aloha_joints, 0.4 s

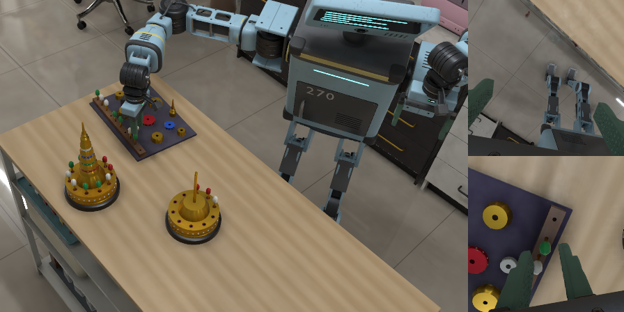R joints 100 92 -84 100 -90 84 -84, 375 -574 111, 1 1 -100, 100 3 1, 29. L joints 8 143 43 108 144 -89 45, 364 233 427, 0 0 -100, 0 -100 0, 110. Torso joints 452. Base. Camera 1525 57 1356, -67 -17 -72, -34 94 9
[0.140, 2.490, 0.754, 1.880, 2.516, -1.561, 0.781, 1.00, 1.745, 1.608, -1.470, 1.738, -1.575, 1.470, -1.472, 0.26, 0.452, 0.000, 0.000, 0.000]

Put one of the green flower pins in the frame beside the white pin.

[0.140, 2.491, 0.754, 1.880, 2.516, -1.562, 0.781, 1.00, 1.734, 1.618, -1.469, 1.716, -1.578, 1.464, -1.496, 0.26, 0.452, 0.000, 0.000, 0.000]
